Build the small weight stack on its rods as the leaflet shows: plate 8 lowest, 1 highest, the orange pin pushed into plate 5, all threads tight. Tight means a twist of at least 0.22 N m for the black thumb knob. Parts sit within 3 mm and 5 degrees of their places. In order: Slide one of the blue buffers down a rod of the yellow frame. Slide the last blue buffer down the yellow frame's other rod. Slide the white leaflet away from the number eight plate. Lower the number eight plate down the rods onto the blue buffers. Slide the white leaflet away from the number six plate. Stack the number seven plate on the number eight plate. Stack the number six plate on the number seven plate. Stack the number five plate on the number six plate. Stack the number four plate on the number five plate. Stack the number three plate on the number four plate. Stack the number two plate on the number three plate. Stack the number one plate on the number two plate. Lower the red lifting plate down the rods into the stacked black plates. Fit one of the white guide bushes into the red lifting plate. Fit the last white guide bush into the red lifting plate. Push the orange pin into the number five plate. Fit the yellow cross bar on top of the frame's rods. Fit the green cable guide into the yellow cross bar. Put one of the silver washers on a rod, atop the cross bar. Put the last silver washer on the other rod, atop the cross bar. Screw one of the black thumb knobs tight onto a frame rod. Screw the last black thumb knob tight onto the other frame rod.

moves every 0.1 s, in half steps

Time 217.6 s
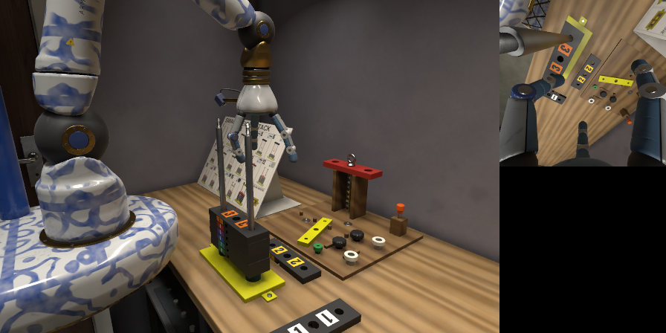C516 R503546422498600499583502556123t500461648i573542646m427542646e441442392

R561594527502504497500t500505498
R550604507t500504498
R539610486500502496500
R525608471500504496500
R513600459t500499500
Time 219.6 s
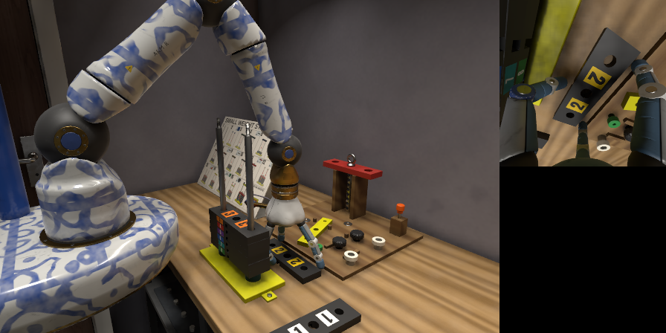C516 R516605414500600500586500552120t500465645i573542646m427542646e482468406

R500516500
hold
R500502500t500502500
Rt500504499
Rt500503499i497499500m501499499
Rt500500501i493496502m507496502
Rt500510501i484491506m516491506
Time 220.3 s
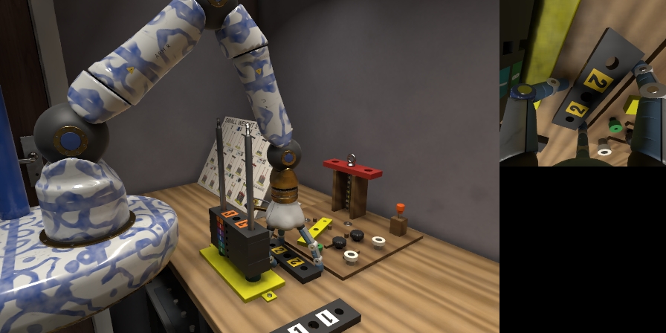C516 R516606414500600500586500552114t500468644i571541646m430541646e483469406

Rt500506505i484491505m516491505
Ri484490504m515489504
Ri485490504m514488504
Ri486487503m513485503
Ri487485502m511482502
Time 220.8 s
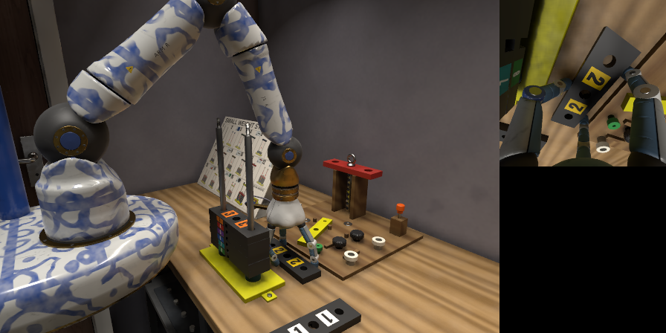C516 R517605414500600500585500552092t500472649i558536650m444536651e482469406

Ri488483502m510480502
Ri489482502m510480502
hold
hold
hold
Rt500509497i508504496m486508495
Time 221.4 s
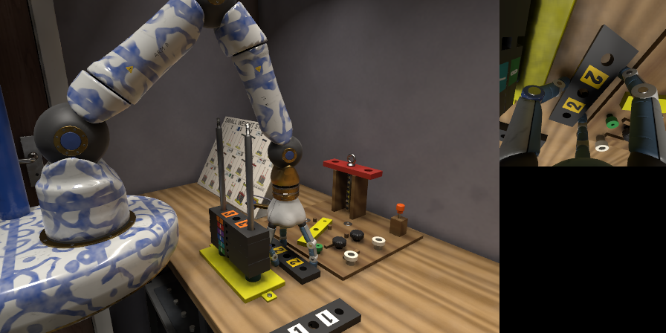C516 R517605414501600500585499552090t500469650i556533651m445532652e482468406

hold
Ri507502496m487507495
Rt500504499i502498498
Rt500502499i499496499
Ri497495500
Ri496494500
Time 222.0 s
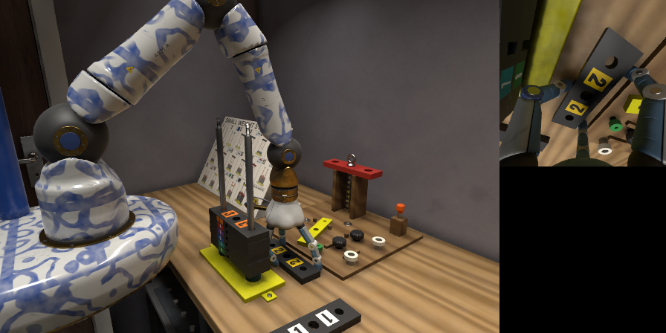C516 R516605413500600499586501551102t500474647i560538646m431540647e483469406

Rt500501500i496494501
Rt500502500i499496501m502499501
Rt500512496i486489503m515491505
Rt500521491i472481501m530483505
Rt500527487i464475498m536478503
Rt500527486i469476498m529479502
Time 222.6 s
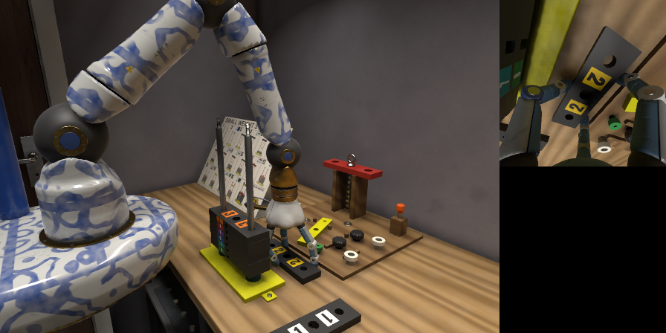C516 R516605414501600500586499551083t500474647i544535647m445537650e482469406

Rt500530485i479476498m524478501
Rt500528487i488475498m520477500
Ri489474498m518476500
Ri489472498m517475500
Ri490472498m515474500
Ri491471498m514474500
Ri492471498m513474500
Ri493471498m512474500
Ri494471498m511474500
Ri495470498m510474500
Rt500528487i496470498m508473500
Ri497470498
Ri498470498m507473499
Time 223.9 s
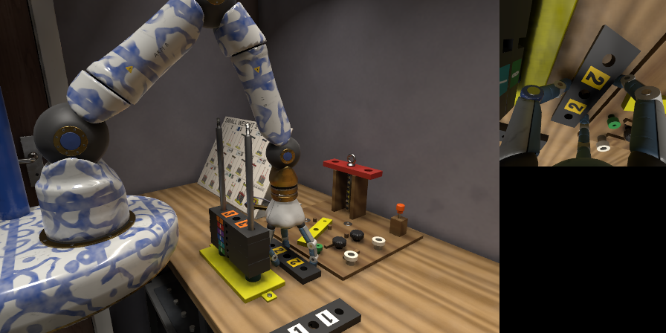C516 R517605414502600500586498552080t500472647i543533648m447534650e482468406

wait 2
R496506500
R496504500
R496500500
R496496500
R496490500
R496482500
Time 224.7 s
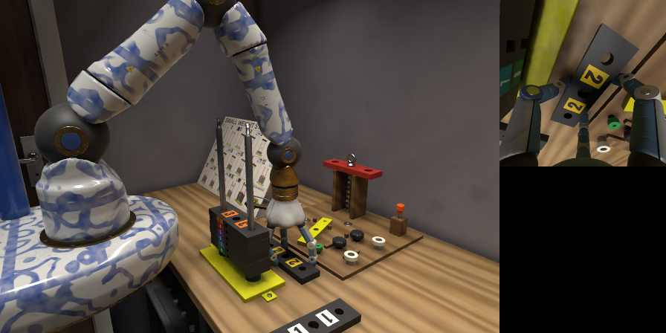C516 R516604414500600500586500552080t500470648i544530648m448533650e482468406

R498472499
R500468500e479480504
R500476500
R500482500
hold
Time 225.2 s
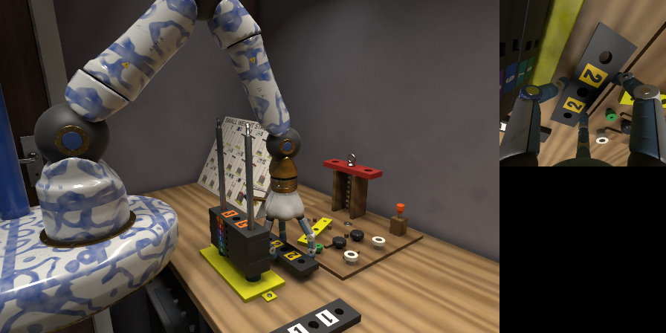C516 R516600414500600500586500552080t500469649i544529648m448532650e479465406

hold
R499484506
R499470513i497475497m505475499
R497446524
R497426536
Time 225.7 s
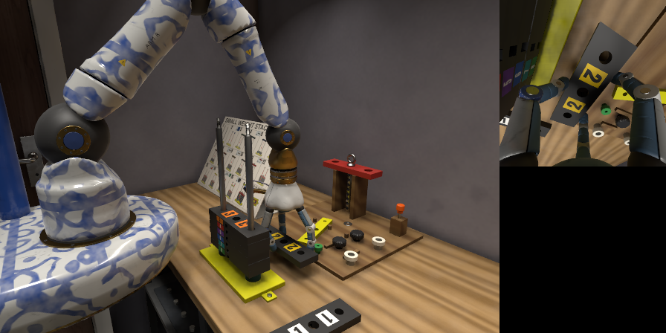C516 R516594416500600500586500552080t500469649i544529648m448532650e474461407

R495408544
R494396545
R488390539
R485386533
R479384523500498500500
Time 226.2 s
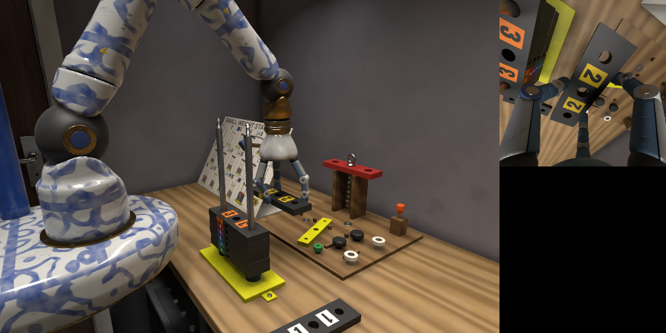C516 R513568427501600500585499552080t500469649i544529648m448532650e457450405

R477384512
R471386498
R467388489501500503500
R463392480
R461394472
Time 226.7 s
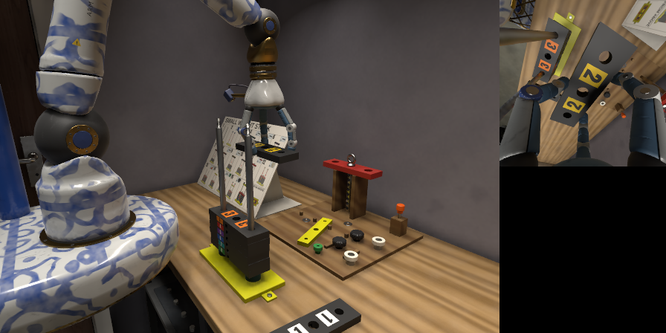C516 R506539426501600500585499553080t500469649i544529648m448532650e439442392

R461400467499498502500
R463408468
R470422472
R476440478
R483458485
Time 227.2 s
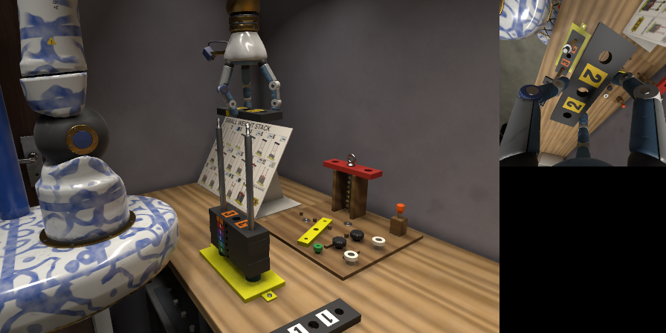C516 R497518419501600500585499553080t500469649i544529648m448532650e426440380

R489472491
hold
hold
R500494500
hold
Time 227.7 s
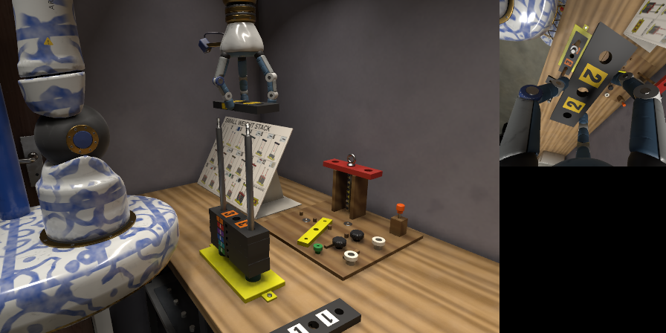C516 R495515417500600500585500553080t500469649i544529648m448532650e424440379

R499494497
R495494490
R488496481500502500500
R478496468497504501500
R474498458496504502500
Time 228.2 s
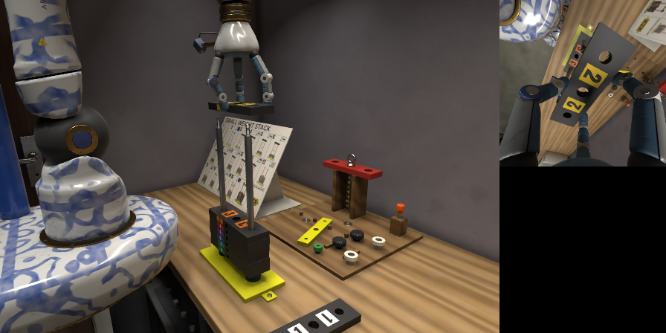C516 R492515412500600499586501552080t500469649i544529648m448532650e422440377

R478508463
R484516476499502502500
R494522491
R498524496
R500522500
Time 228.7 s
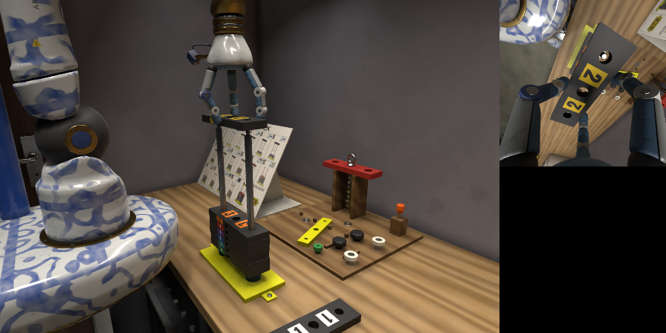C516 R490522408499600498586502551080t500469649i544529648m448532650e419440374

R500518500
R500512500
R502504501
R501500498
R499498497
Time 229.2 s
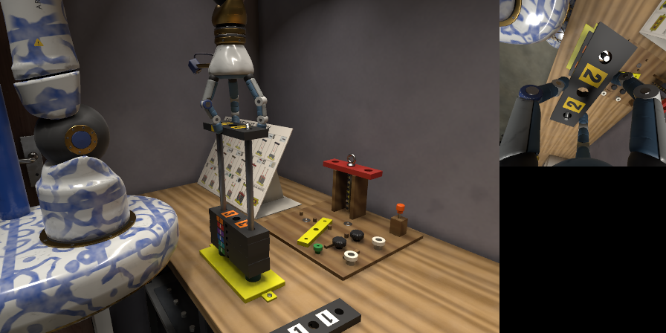C516 R490525408499600498586502551080t500469649i544529648m448532650e420440375

R497496498
R496496500
R496498502
R498498503
R500498500
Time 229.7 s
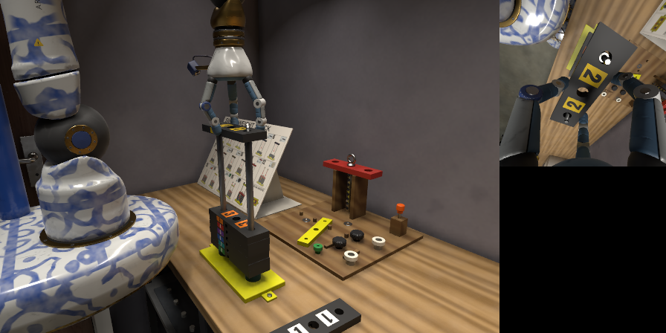C516 R489526408499600498586502551080t500469649i544529648m448532650e420440375

R501500498
hold
hold
hold
R501508498
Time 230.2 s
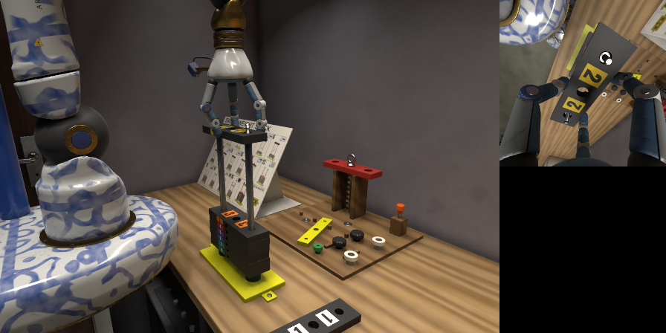C516 R489527408499600498586502551080t500469649i544529648m448532650e420440375

R501526498
R500552500
R500574500
R500594500
R500602500
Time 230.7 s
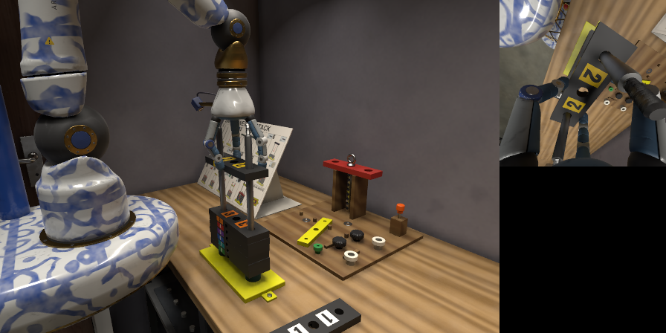C516 R490547408499600498586502551080t500469649i544529648m448532650e427440381

R498600499
R499592497
R499574497
R499556497
R500536500
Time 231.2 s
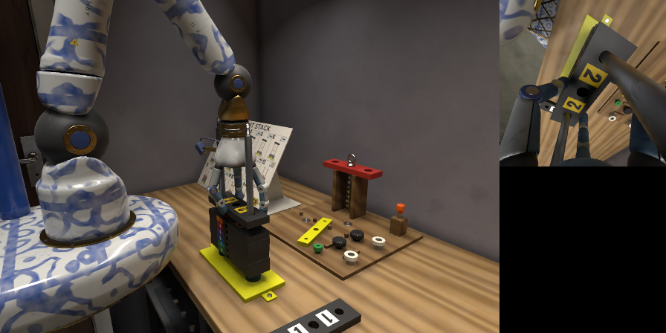C516 R490570408498600498586502551080t500469649i544529648m448532650e442442392

R498522499
R498514499
R500510500
hold
hold
hold
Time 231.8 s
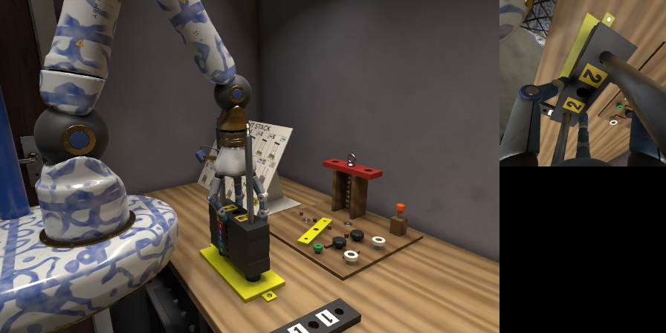C516 R490573408499600498586502551080t500469649i544529648m448532650e446444395

Rt500493499i509505500m497502501
Rt500487498
Ri511506500m497502501
R498504499t500487499i508505500m495502500
Rt500497500m493503499
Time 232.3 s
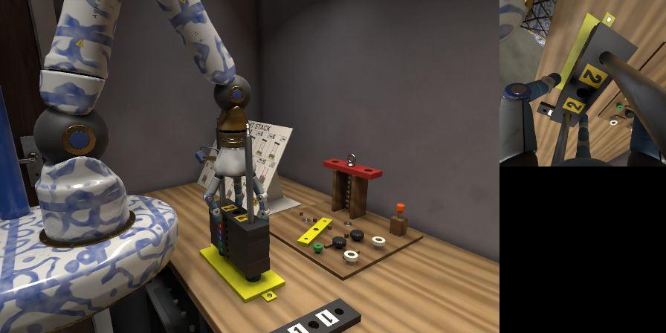C516 R490574408499600498586502551104t500453647i556535649m443535651e446444395

Rt500502501i503502501m493503499
Rt500506501i505502500m491505498
Rt500506500i507502499m489506496
Rt500505499i509503498m491504496
Ri508503498
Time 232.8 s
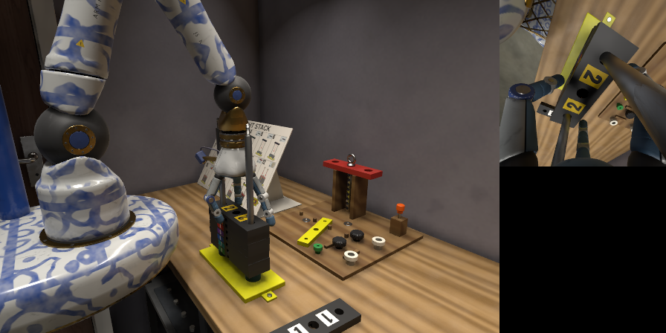C516 R490574408499600498586502551116t500461647i565539648m429542647e446444395

Ri507503498m497501498
Rt500501500i506503498
R500498500t500502500
R498486499
R498466499
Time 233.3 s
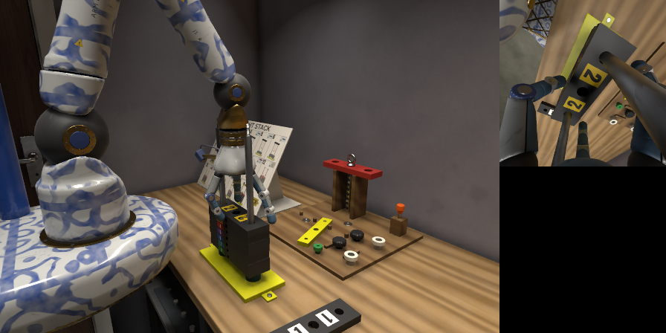C516 R489572408499600498586502551120t500463647i572542646m427542646e445443394

R497436498t500501499i501500500
R498410499t500501499
R498390499t500501499
R502384501t500501500
R509390501499504502500t500501500
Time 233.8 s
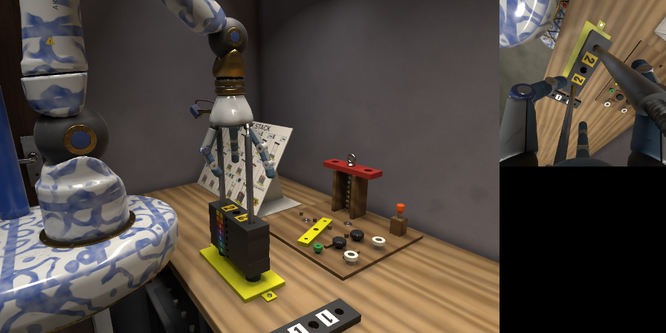C516 R489545408500600498586501551120t500465646i573542646m427542646e428440381

R520410505499508502500
R548440513499518502500
R573468519499528502500
R581490521500530500500
R571502518500528500500
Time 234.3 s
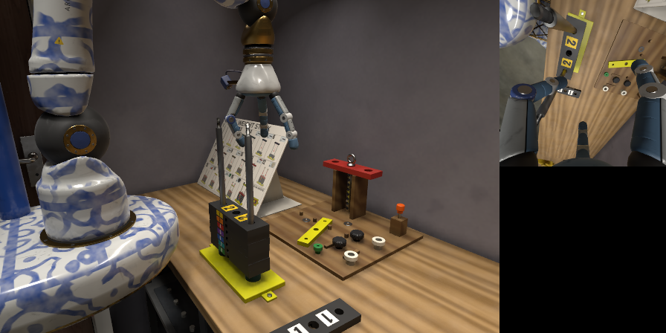C516 R504534412498600498595502532120t500465646i573542646m427542646e433440385

R551504512500520500500
R533504508501512498500
R517502503
R504500500501502498500
hold
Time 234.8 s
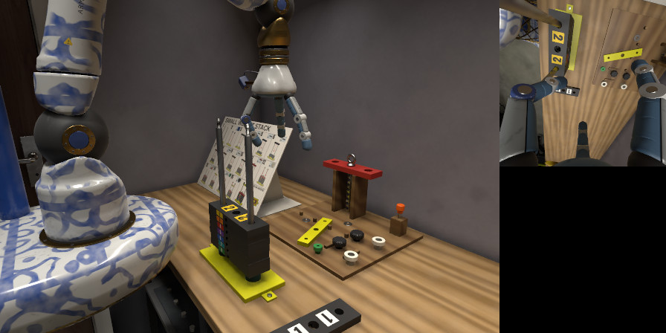C516 R511535413499600499597502524120t500465646i573542646m427542646e440442390

hold
R501502498498502499500
R509512489498508499500
R523530474498520499500
R537552455497536498500
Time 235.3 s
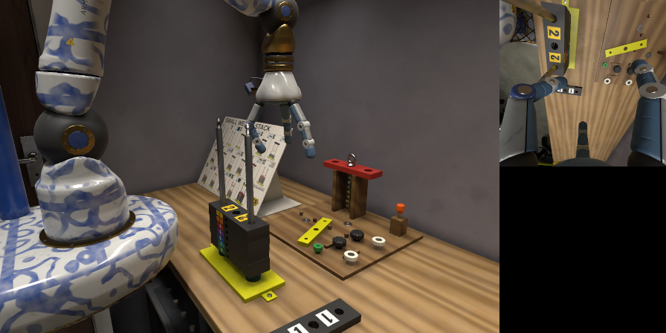C516 R514539409499600498599501514120t500465646i573542646m427542646e442442391

R545574434495550497500e555516505
R547594414496562495500e571522494
R545606396499568495500e579528482
R533614384500574496500e585534468
R518616382500576496500e581538451
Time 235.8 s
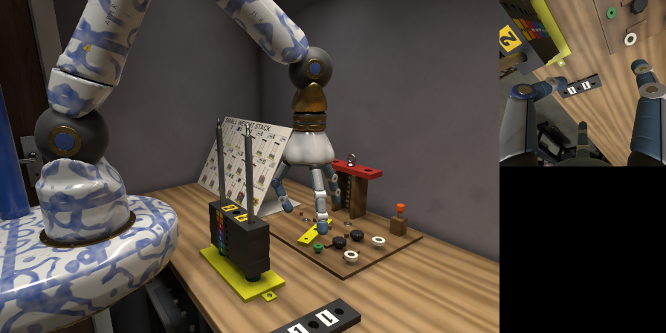C516 R525566384499600496589500454120t500465646i573542646m427542646e462449389

R504614385500574496500e574542440
R492604397503568495500e561540434
R484586415505558496500e546536436
R481566435505548496500e531530446
R485544458502532497500e517520461
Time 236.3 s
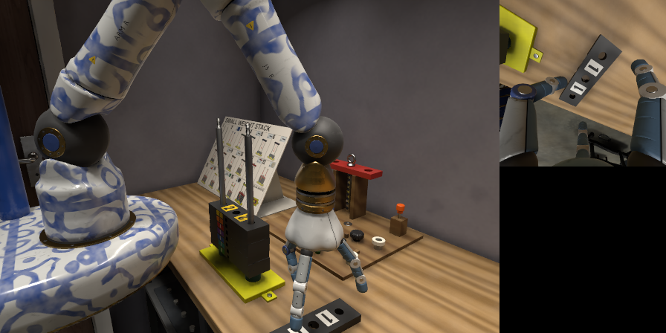C516 R522590362499600500553501415120t500465646i573542646m427542646e477459373

R491522480499516497500e508510479
hold
hold
R500500500
hold
Rt500483502i499500500m501499500
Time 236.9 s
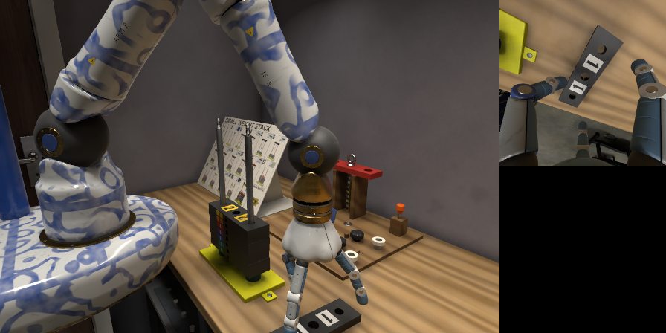C516 R522592360500600500549500413120t500464646i573542646m427542646e478461370

Rt500472503i499499501m501499501
Rt500468502i499499501m501499501
Rt500474500i499499501
hold
Rt500492499i499500500
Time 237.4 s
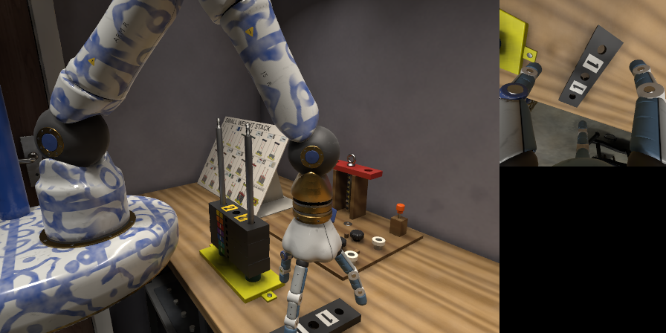C516 R522592360500600500549500413142t500424648i572541647m428541647e478461370

Rt500494499
Rt500495499
Rt500497499
Rt500498498i502501499m498501499
Rt500514504
Rt500518505
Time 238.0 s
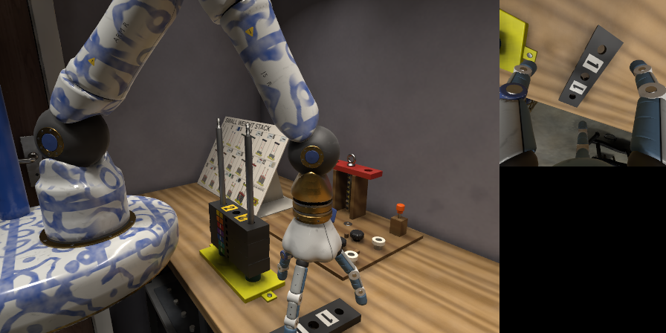C516 R522592360500600500549500413142t500421647i572542646m427542646e478461370

Rt500517505
Rt500511502
Rt500507501
Rt500505500
Rt500504500
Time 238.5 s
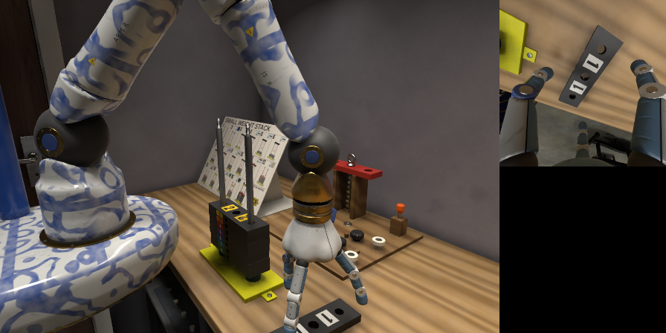C516 R522592360500600500549500413135t500442652i573542646m427542646e478461370

Rt500504500
Rt500504499
Rt500504499
Rt500504499
Rt500505499
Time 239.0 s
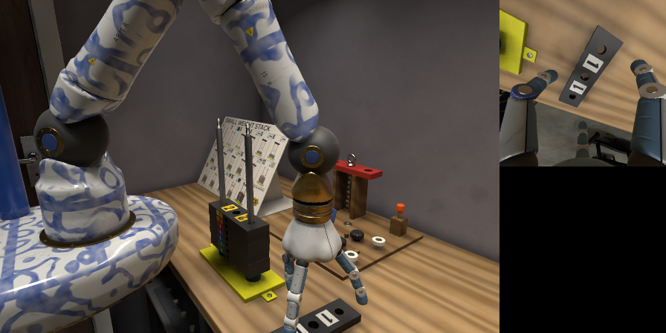C516 R522592360500600500549500413130t500449651i573542646m427542646e478461370

R502504501t500505499
R503514502t500505499
R503528502502498501500t500505499
R505542503t500505499
R505548503500498500500t500505498
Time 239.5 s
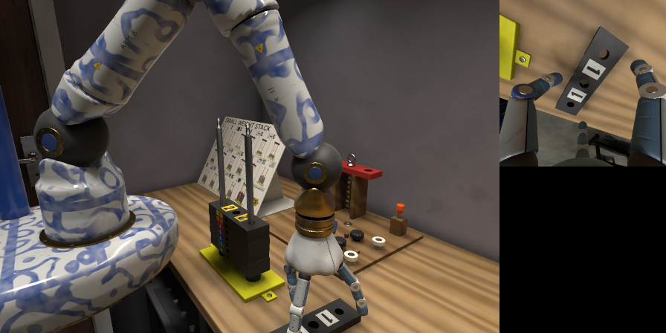C516 R523599361499600501550501413125t500457649i573542646m427542646e482465369

R503542502t500504498
R502532501t500504498
R500524500t500505498
R500516500t500505498
R500506500t500504498
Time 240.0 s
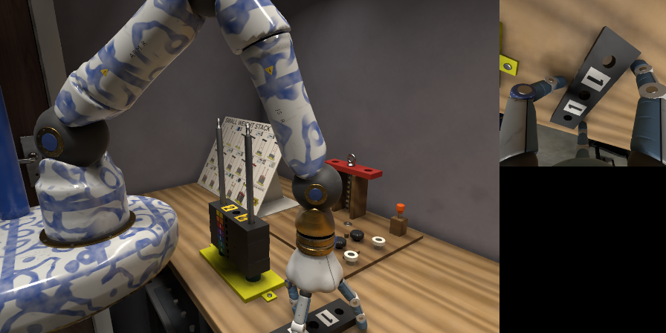C516 R523605361500600501550501414120t500464646i573542646m427542646e487470368

Rt500505497
hold
Rt500504497
Rt500512501i497498501m501499500
Rt500506505i485491506m512493505
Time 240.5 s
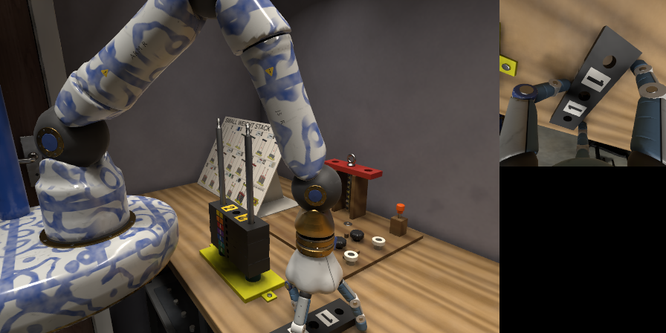C516 R523606361500600500550500414113t500472645i571541646m428542646e487470368

Rt500494502i484491505m516491505
Rt500500501i484491504m516491505
Rt500509503i484490504m516491504
Rt500518496i484491503m517492503
Rt500525487i484491503m516491503
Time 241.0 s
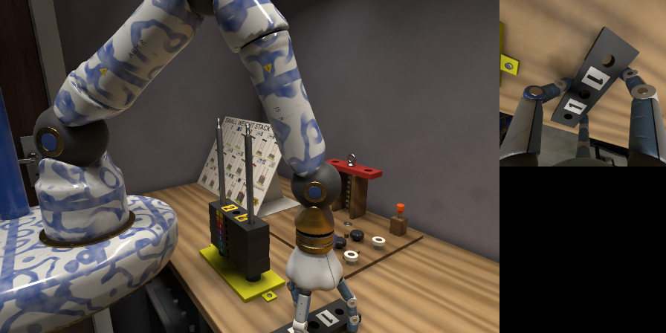C516 R523605361500600500550500414092t500472649i556535651m443536651e487469369

Ri486487502m514488502
Ri486486502m514486502
Rt500520489
Rt500520490
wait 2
Rt500497501i513504496m492501496
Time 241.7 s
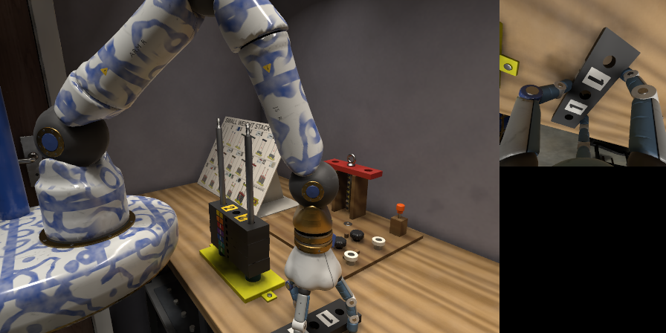C516 R523605361501600499550498414091t500474646i556536651m443537651e487469370

hold
Rm493500497
Rm499498498
hold
Rm503497499
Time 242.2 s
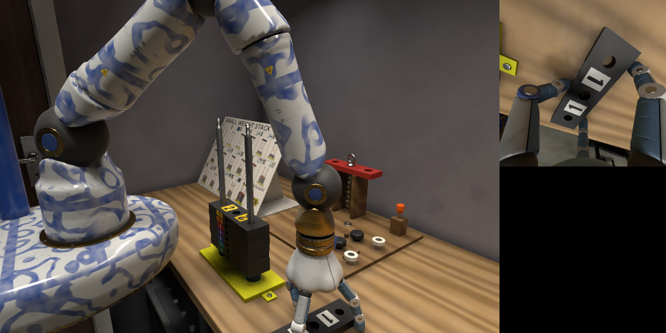C516 R523605361500600500550500414104t500471646i568540647m438537646e487470368

Rm504497500
Rm505496500
Rm505496500
Rm505495500
Rm505495501
Rm506494501
Rt500509498i489493504m513490502
Rt500518493i474485505m525483500
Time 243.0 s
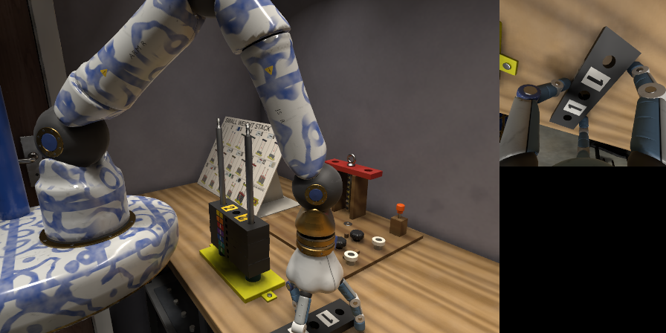C516 R523605361500600501551501414098t500471646i567539648m446534646e487470368

Rt500527488i462478503m534476496
Ri467480502m529477496
Rt500530486i471479499m520476495
Ri477478499m511475496
Rt500528487i481477499m510473496
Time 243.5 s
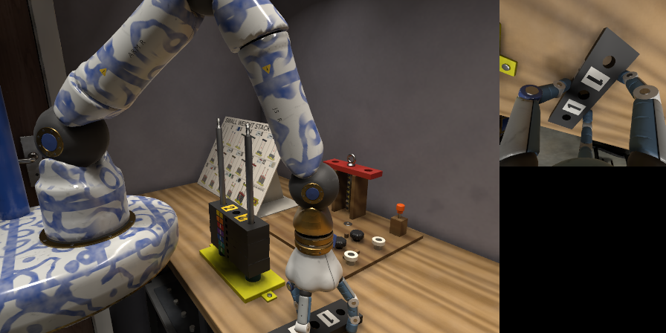C516 R523605361502600500551499414076t500472647i551535650m463532647e487469368

Ri485476500m509471496
hold
Ri487476500m507471496
Ri488476500m506470496
hold
Ri490475500m504469496
hold
Rt500528488i492475500m502468496
hold
Ri493473499m502470496
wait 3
R495504501
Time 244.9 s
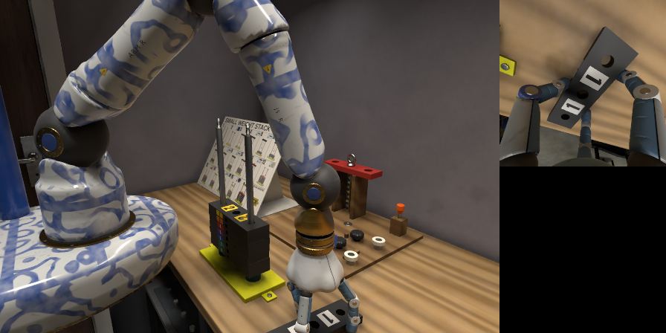C516 R524605361502600500550499414077t500470648i551533650m462530647e487469368

hold
R496500502
R496496502m501471496
R496490502
R497482501
R500472500t500532486i496474499m503475497
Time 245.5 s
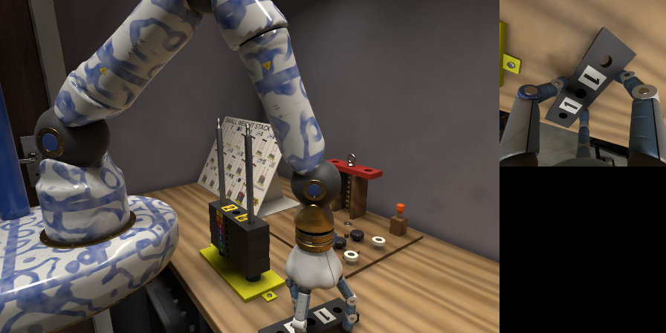C516 R523603361500600500550500414076t500467649i549531650m460526647e486469369

R501468498
R500470500
hold
hold
hold
hold
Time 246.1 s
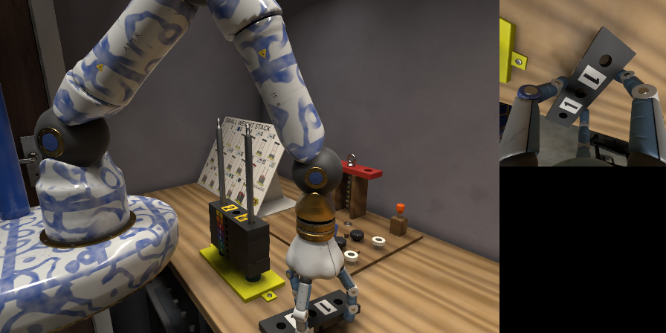C516 R523599361500600500550500414076t500467649i550531650m461526647e484466369

hold
R500484507500494500500
R501468517500488500500
R504444533500478500500
R506426548500466500500
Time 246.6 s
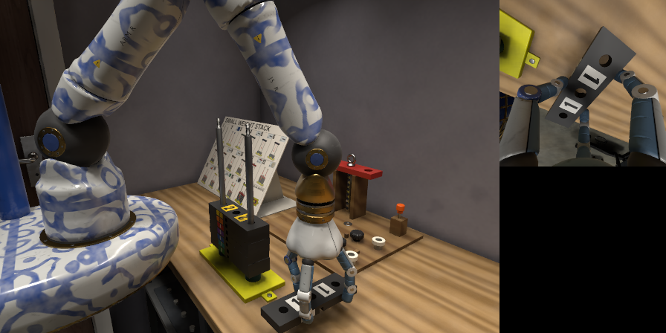C516 R524592366500600500561500420076t500467649i550531651m461526648e480462372

R507410558502458501500
R507400565502454501500
R507396565499454502500
R509396566499452502500
R505394569502450501500
